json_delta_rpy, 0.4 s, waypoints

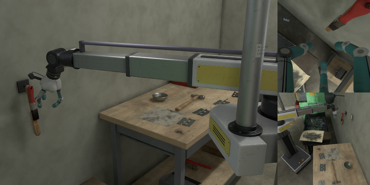R 551 845 250, 24 35 -90, 84 -54 1, 58, tips 0 -37 146, 32 19 146, -32 19 147. Camera -737 511 722, 94 -7 -33, -8 -100 -2

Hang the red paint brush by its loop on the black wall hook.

{"arm": {"position": {"x": -19.6, "y": -21.7, "z": -1.0}, "rotation": {"roll": 0.0, "pitch": 0.1, "yaw": -0.1}, "index": {"index_x": 0.4, "index_y": -0.4, "index_z": 0.3}, "middle": {"middle_x": -0.4, "middle_y": 0.1, "middle_z": 0.1}}}
